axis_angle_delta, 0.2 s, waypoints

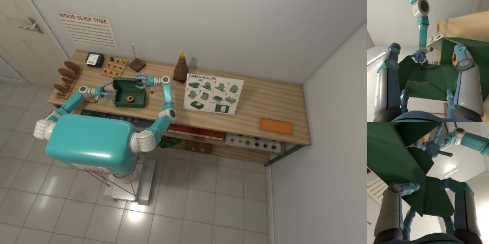R 561 -87 999, -9 100 -1, -28 -2 96, 58, tips 0 -30 122, 37 0 123, 0 41 123, -36 0 123. L 478 96 929, 9 -99 6, -69 -10 -71, 126, tips 0 71 123, 73 0 123, 0 -73 123, -73 0 123. Base. Camera -318 -480 2176, 45 1 -90, 12 -99 5

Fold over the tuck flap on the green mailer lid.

right position: 0.0 0.1 -1.5; rotation: -0.10 -1.00 -0.01 4.0; gripper: 6.4; thumb: 0.0 -1.4 0.2; index: 0.0 0.0 0.0; middle: 0.0 -0.8 0.0; ring: -0.1 0.0 0.0
left position: -0.1 0.1 -1.8; rotation: 0.84 0.46 -0.27 1.8; thumb: 0.0 2.3 -1.4; index: 0.0 0.0 0.0; middle: 0.0 0.0 0.0; ring: -1.9 0.0 -1.1
base: 0.0 0.0 0.0
